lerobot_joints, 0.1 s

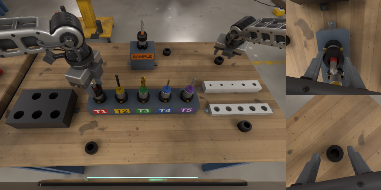R joints 81 36 -114 50 -102 45 -124, 642 -388 57, 41 -22 -88, -47 -88 0, 56. L joints 80 46 -93 114 -100 83 -37, 388 161 129, -1 0 -100, 96 -28 -1, 41. Torso joints 479. Base. Head 0 57. Camera 110 -1 518, 54 0 -84, 0 -100 0
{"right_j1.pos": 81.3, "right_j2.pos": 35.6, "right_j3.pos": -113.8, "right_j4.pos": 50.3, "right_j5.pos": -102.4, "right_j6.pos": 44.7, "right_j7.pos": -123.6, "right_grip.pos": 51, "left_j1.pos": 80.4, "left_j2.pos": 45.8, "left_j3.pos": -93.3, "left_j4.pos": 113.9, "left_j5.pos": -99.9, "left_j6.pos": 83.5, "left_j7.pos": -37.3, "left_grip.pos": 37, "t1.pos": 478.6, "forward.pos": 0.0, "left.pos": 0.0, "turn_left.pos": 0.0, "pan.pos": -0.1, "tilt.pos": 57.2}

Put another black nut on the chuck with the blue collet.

{"right_j1.pos": 80.7, "right_j2.pos": 35.0, "right_j3.pos": -113.3, "right_j4.pos": 48.4, "right_j5.pos": -101.8, "right_j6.pos": 43.8, "right_j7.pos": -124.8, "right_grip.pos": 51, "left_j1.pos": 81.0, "left_j2.pos": 45.9, "left_j3.pos": -94.2, "left_j4.pos": 114.0, "left_j5.pos": -100.2, "left_j6.pos": 82.7, "left_j7.pos": -64.6, "left_grip.pos": 1, "t1.pos": 478.5, "forward.pos": -0.2, "left.pos": 0.0, "turn_left.pos": 0.0, "pan.pos": 0.0, "tilt.pos": 57.1}
